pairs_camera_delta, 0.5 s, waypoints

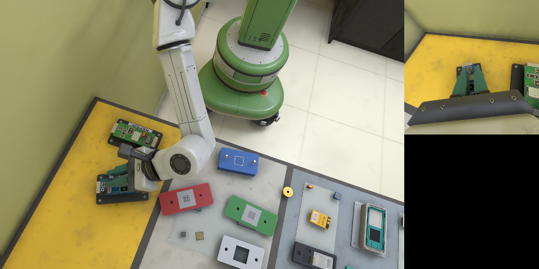R -216 108 664, -84 27 48, -9 -92 38, 16. Base. Camera 1591, 11 -39 -92

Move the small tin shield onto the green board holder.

position x=+15 y=-86 z=+26 rotation rx=-1.5 ry=+5.6 rz=+12.2 grip=-16 | base forward=+0 left=+0 turn_left=+0.0
